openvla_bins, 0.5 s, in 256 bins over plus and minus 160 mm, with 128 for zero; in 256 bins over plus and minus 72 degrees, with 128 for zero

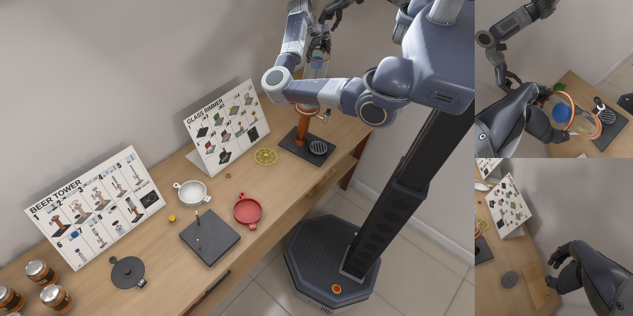R 419 -596 1482, 0 65 76, -99 -13 11, 20, tips 15 29 124, 24 65 125, 6 65 125, -10 40 66, -21 39 59. L 312 -401 1264, 1 65 76, -82 44 -36, 84, tips 18 -1 125, 20 -104 125, 2 -97 125, -12 -95 122, -27 -93 108. Base. Camera 1196, 0 -65 -76

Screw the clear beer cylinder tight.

128 128 128 128 128 128 53 128 128 128 128 128 128 128 128 128 128 128 128 128 128 128 128 128 128 129 131 132 183 126 128 128 128 128 128 128 128 128 128 128 128 128 128 128 128 128 128
